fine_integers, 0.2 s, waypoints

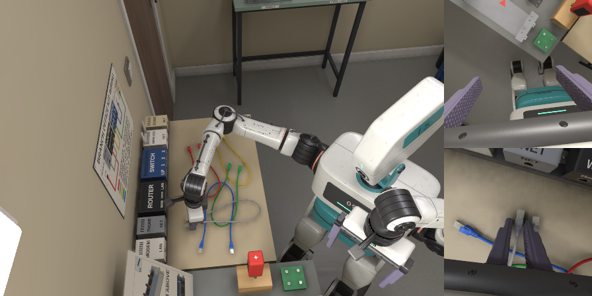R 473 -409 920, 12 -8 -99, -58 -81 0, 20. L 361 90 1260, 0 0 -100, 0 -100 0, 128. Base. Camera 764 76 2075, -42 -44 -79, -69 73 -4
47292,-40925,91996,29443,-9417,2109,2000,36145,9019,125953,31411,-7,-4,12800,0,0,0

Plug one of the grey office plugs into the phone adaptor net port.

47300,-40927,91597,29452,-9388,2002,0,36133,9044,125956,31409,-15,-7,12800,-1,-1,-2
